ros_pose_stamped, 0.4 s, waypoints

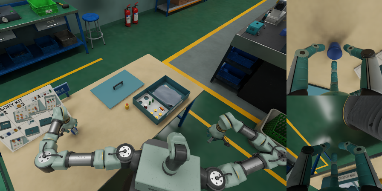R 330 -280 150, 0 0 -100, 1 100 0, 27, tips 0 -21 146, 19 11 147, -19 11 147. L 196 675 46, 4 -1 -100, -55 84 -3, 57, tips 0 36 147, 32 -18 146, -31 -18 147. Base. Camera -182 113 1062, 63 11 -77, 23 -97 5
right_pose: {position: {x: 0.3297, y: -0.2802, z: 0.1497}, orientation: {x: 0.005, y: 1.000, z: -0.001, w: 0.002}}
right_gripper: {position: 0.0267}
right_thumb: {thumb_x: 0.0000, thumb_y: -0.0209, thumb_z: 0.1465}
right_index: {index_x: 0.0185, index_y: 0.0105, index_z: 0.1466}
right_middle: {middle_x: -0.0189, middle_y: 0.0110, middle_z: 0.1469}
left_pose: {position: {x: 0.1961, y: 0.6747, z: 0.0456}, orientation: {x: -0.286, y: 0.958, z: -0.010, w: 0.020}}
left_gripper: {position: 0.0566}
left_thumb: {thumb_x: 0.0000, thumb_y: 0.0364, thumb_z: 0.1467}
left_index: {index_x: 0.0317, index_y: -0.0177, index_z: 0.1463}
left_middle: {middle_x: -0.0315, middle_y: -0.0181, middle_z: 0.1465}
base: {forward: 0.0000, left: 0.0000, turn_left: 0.000}

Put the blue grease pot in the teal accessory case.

right_pose: {position: {x: 0.3296, y: -0.2801, z: 0.1498}, orientation: {x: 0.005, y: 1.000, z: 0.000, w: 0.002}}
right_thumb: {thumb_x: 0.0000, thumb_y: -0.0207, thumb_z: 0.1465}
right_index: {index_x: 0.0187, index_y: 0.0105, index_z: 0.1466}
right_middle: {middle_x: -0.0188, middle_y: 0.0110, middle_z: 0.1469}
left_pose: {position: {x: 0.1958, y: 0.6749, z: 0.0392}, orientation: {x: -0.286, y: 0.958, z: -0.010, w: 0.020}}
left_gripper: {position: 0.0572}
left_thumb: {thumb_x: 0.0000, thumb_y: 0.0366, thumb_z: 0.1468}
left_index: {index_x: 0.0325, index_y: -0.0180, index_z: 0.1464}
left_middle: {middle_x: -0.0315, middle_y: -0.0188, middle_z: 0.1467}
